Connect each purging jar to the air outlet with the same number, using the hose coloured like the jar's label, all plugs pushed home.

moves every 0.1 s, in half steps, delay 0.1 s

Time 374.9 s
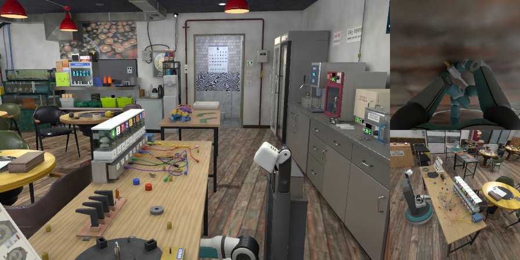C512 R400853604500600500405500469039t500528600i519494647m516522608r484522609l481494647e471720583

R502496499t500500499i500497501
Ri502498500l500499500
Ri503501500
Rt500499499i502502500
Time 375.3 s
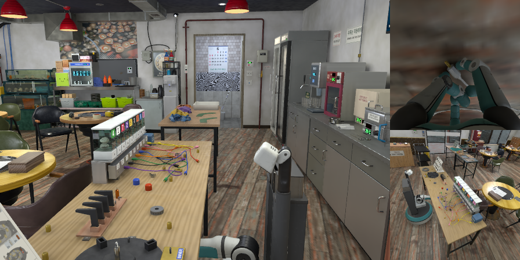C512 R400852604500600500405500469039t500528599i519491647m516522608r484522609l481494647e471720583

Rt500500499i500502500
Rt500499500
Rt500500501i497502500l503501500
Rt500500502i494503497l506503497
Ri494502497
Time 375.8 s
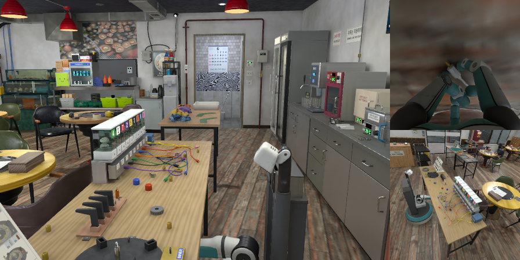C512 R400852604500600500405500469039t500527599i519494647m516522608r484522609l482494647e471720583

Ri494502497l506502497
Rt500500498i494502497l506502497
Rt500500499i494502497l506501497
Rt500500499i494501497
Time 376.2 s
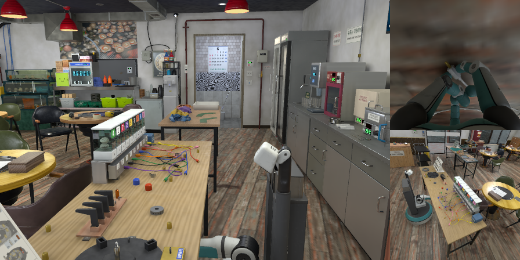C512 R400852604500600500405500469039t500528599i515496645m516522608r484522609l486496645e471720583

Rt500500499
hold
Rt500500501
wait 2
R519490509
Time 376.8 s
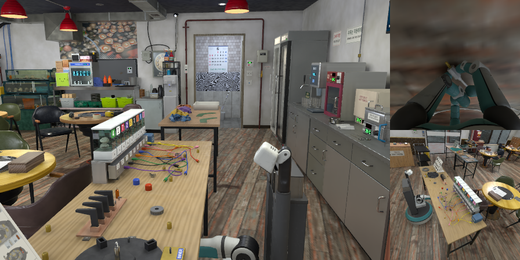C512 R400852604500600500405500469039t500528599i515496645m516522608r484522609l486496645e471720583

R543482517500498500500
R562482527500492500500
R579488533500486500500
R591494540499484498500
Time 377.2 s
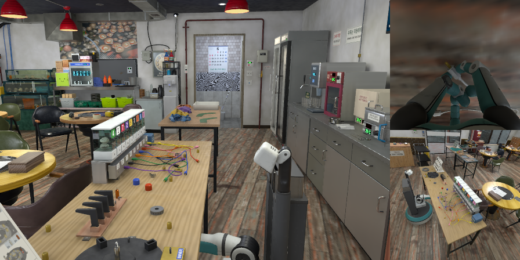C512 R411850608499600500406500465039t500528600i515496645m516522608r484522609l486496644e472710586

R594498543499484498500
R585504541500488500500
R571508535500490500500
R556510527
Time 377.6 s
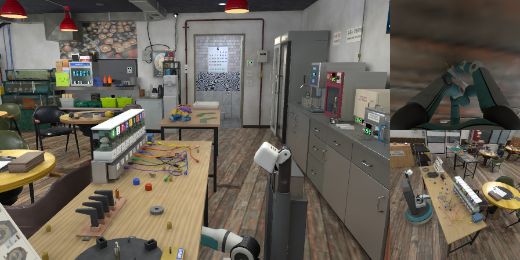C512 R430850617499600500410499456039t500528600i515496645m516522608r484522609l486496644e476700594

R539508520
R522504510
hold
hold
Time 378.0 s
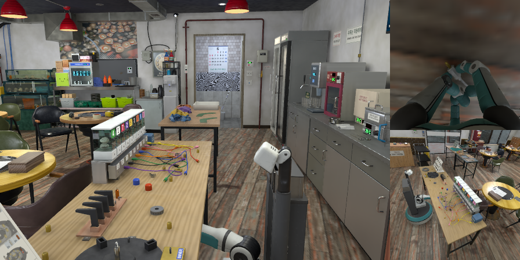C512 R437852621500600500411500454039t500528600i515496645m516522608r484522609l486496644e478698599

hold
R500500500
Rt500500498i503499500l497499500
Rt500500499
hold
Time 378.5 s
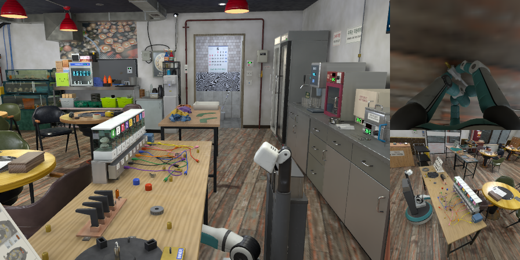C512 R437852621500600500411500454039t500528599i515496645m516522608r484522609l486496644e478699599

Rt500500501i503499500l497499500
Rt500500502i503498501l497498500
Rl497498502
Ri501499501
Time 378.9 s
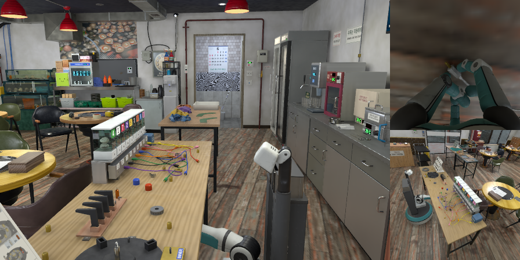C512 R437852621500600500411500454039t500528600i519494645m516522608r484522609l482495644e478699599

Rt500500499i500500501l500500501
Rl500500501
hold
Rt500500499
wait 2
R497482497504500493500t500500501
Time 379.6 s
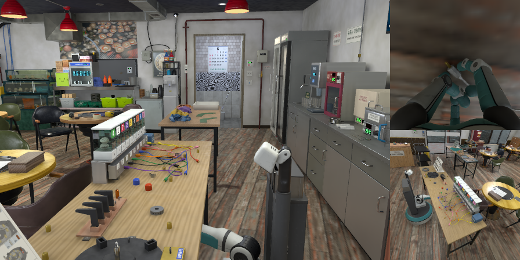C512 R437852621500600500411500454039t500528598i519494646m516522608r484522609l480494647e478699599

R494470493507500488500t500500502
R489472493511500480500
R491482490513500473500
R489486491515500473500t500500499
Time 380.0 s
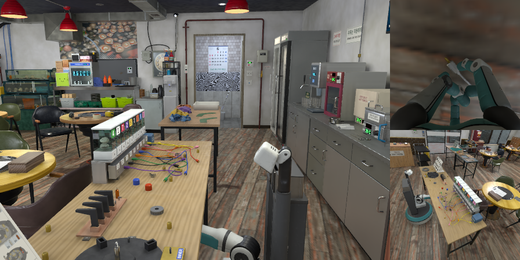C512 R436847620512599506412513454039t500528600i519494646m516522608r484522609l480494647e476697595

R489488491515500473500
R486490489515500473500
R486492488515502473500t500500499
R485494486515500473500
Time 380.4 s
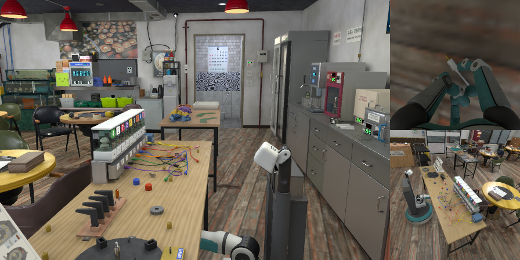C512 R434845618532593516417536457039t500528599i519494646m516522608r484522609l480494647e473704588

R486494488513500473500
R491496492509500483500t500500501
hold
hold
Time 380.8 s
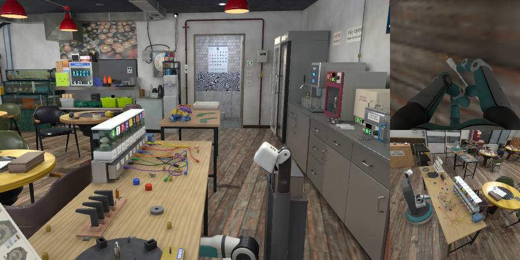C512 R432844616546585524424552461039t500528599i519494646m516522608r484522609l480494647e471717582

Rt500500501
R502502501t500500499
R515514514499494502500t500499499
R524528526499488502500
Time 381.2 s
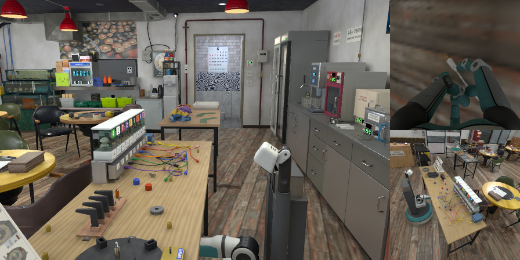C512 R433846617545586524424552460039t500528599i519494646m516522608r484522609l480494647e471717582

R518532520t500500499
R506528507
R500524500500498500500
R500518500t500500501
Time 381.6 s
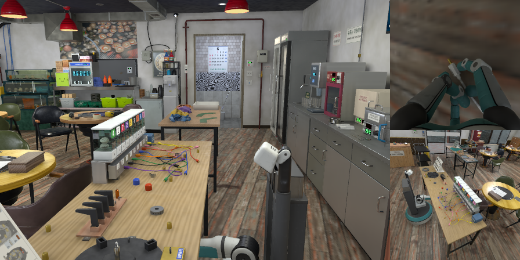C512 R435852620544586526426551457039t500528598i519494646m516522608r484522609l480494647e472722584

R500510500t500500502
hold
Rl500501500
Rt500500498i500500501l500502500
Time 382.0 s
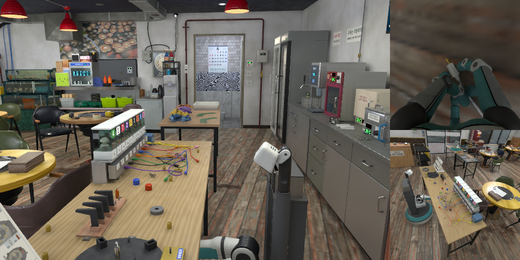C512 R435853620544586526426551456039t500528600i519494646m516522608r484522609l481493647e472723583

Rt500500499
R502498499t500500499l500503500
R502496499t500500499i500501500
Rl500503499
Rt500500501l500501499
Rl500499499
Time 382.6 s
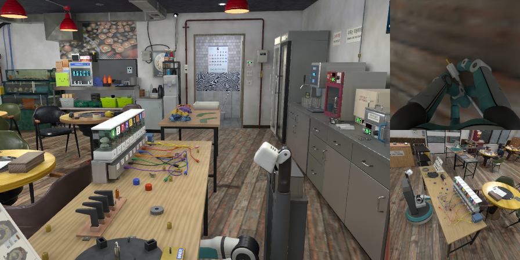C512 R435853620544586526426551456039t500528599i519494647m516522608r484522609l481496646e472723583

Rt500500502i500499500l500498500
Ri497500500l503499500
Ri494502497l506501497
Rt500500499i494502497l506501497
Ri494502497l506502497
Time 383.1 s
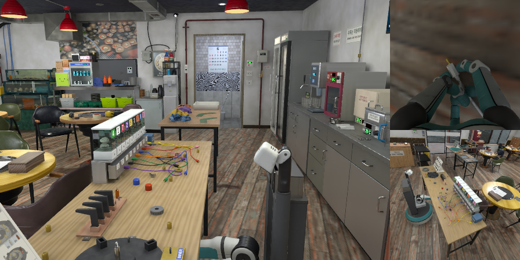C512 R435853620544586526426551456039t500528600i516495646m516522608r484522609l484495645e472723583

Ri494502497l506502497
Rt500500499i494501497l506501497
hold
hold
Rt500500501
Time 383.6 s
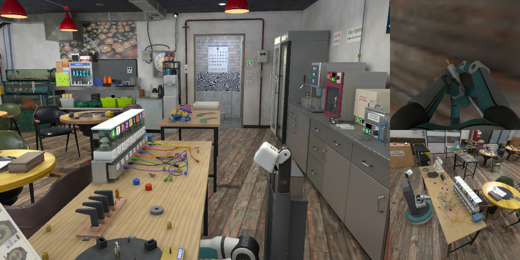C512 R435853620544586526426551456039t500528598i514496645m516522608r484522609l486496644e472723583

Rt500500502
hold
hold
R500504500
R500510500
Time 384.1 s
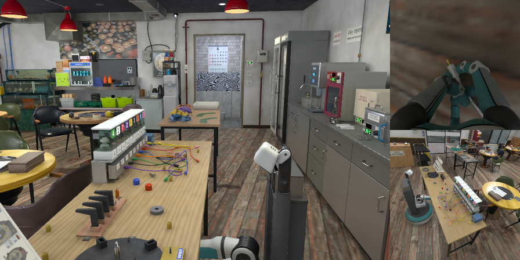C512 R435853620544586526426551456039t500528600i514496645m516522608r484522609l486496644e472723583

hold
hold
Ri495503498
hold
Ri491504499l509503499
